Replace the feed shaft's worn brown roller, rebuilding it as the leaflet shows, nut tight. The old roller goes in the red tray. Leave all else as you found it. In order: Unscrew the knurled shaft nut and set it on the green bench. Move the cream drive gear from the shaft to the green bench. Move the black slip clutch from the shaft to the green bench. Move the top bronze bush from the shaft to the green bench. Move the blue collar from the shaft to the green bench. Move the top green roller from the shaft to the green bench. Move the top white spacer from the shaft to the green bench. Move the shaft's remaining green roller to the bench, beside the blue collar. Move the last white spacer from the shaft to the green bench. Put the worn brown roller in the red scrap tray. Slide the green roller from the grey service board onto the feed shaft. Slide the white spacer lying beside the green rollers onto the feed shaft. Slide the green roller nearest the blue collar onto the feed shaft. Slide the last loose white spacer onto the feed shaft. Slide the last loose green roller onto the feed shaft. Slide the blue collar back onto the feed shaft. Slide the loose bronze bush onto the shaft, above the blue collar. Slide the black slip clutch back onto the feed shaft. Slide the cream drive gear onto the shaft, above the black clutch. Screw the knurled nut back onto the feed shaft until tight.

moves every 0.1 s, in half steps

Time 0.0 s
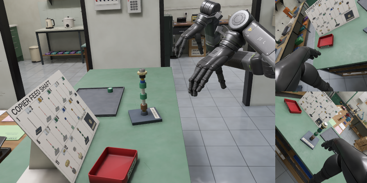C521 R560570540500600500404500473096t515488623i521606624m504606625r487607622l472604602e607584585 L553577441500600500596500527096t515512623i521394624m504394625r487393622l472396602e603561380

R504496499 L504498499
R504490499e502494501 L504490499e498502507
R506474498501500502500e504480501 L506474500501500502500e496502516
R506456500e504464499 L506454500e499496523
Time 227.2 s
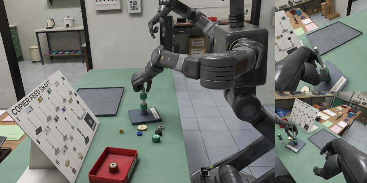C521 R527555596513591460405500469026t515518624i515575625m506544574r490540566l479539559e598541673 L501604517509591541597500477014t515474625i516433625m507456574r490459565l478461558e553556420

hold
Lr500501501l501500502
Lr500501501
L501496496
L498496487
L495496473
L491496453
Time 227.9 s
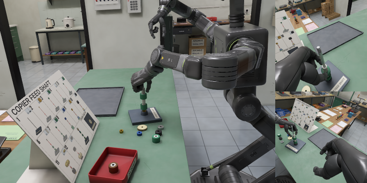C521 R527555596513591460405500469026t515518624i515575625m506544574r490540566l479539559e598541673 L500603515509591541597500477014t515474625i516433625m507457574r490460566l479461560e555556418

L491500431t500506500i499494501
L494508411t500509500i499491501
L506524403i500492500
L518538404
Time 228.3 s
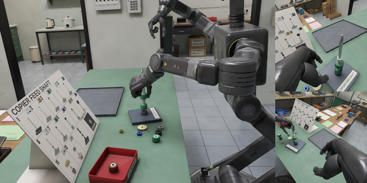C521 R527555596513591460405500469026t515518624i515575625m506544574r490540566l479539559e598541673 L499605500509591541597500477025t515481625i515425626m507456574r490460566l479461560e566559411

L528546408
L531548412
L531550412
L531550412
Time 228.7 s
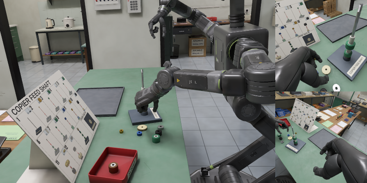C521 R528555596513591460405500469026t515518624i515575625m506544574r490540566l479539559e598541673 L505614482509591541597500477027t515482625i515423625m507456574r490460566l479461560e583562405

L531550412
L531548414
L526540428
L518528448
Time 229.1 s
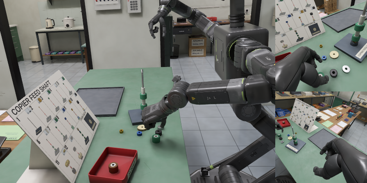C521 R528555596513591460405500469026t515518624i515575625m506544574r490540566l479539559e598541673 L510624466509591541597500478027t515482625i515423625m507456574r490460566l479461560e596563403

L510516471
hold
hold
hold
hold
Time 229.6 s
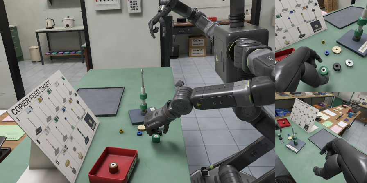C521 R528555596513591460405500469026t515518624i515575625m506544574r490540566l479539559e598541673 L512626462509591541597500478027t515482625i515423625m507456574r490460566l479461560e598563403

hold
hold
L497498504
hold
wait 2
